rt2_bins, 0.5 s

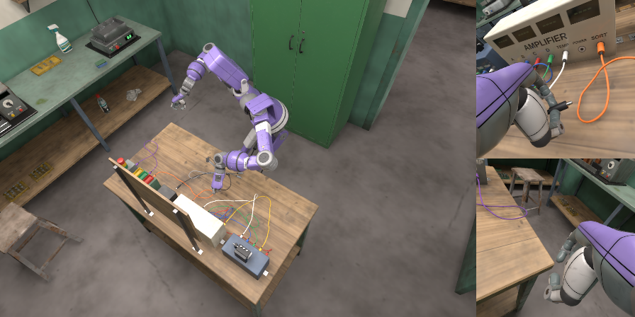R 422 -351 945, 10 21 -97, 91 -42 0, 11, tips 17 28 106, 17 65 108, 7 44 74, -10 40 66. L 459 336 877, 10 -8 -99, -58 -81 1, 0, tips 18 -36 105, 19 -56 107, 7 -45 63, -10 -43 56. Base. Camera 636 1245 2427, -21 -55 -81, -89 46 -8

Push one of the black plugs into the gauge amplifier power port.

0 128 128 128 128 128 128 226 128 128 128 128 128 128 128 128 128 128 128 128 141 126 128 128 129 200 255 128 128 128 128 128 128 128 128 128 128 128 128 128 128 128
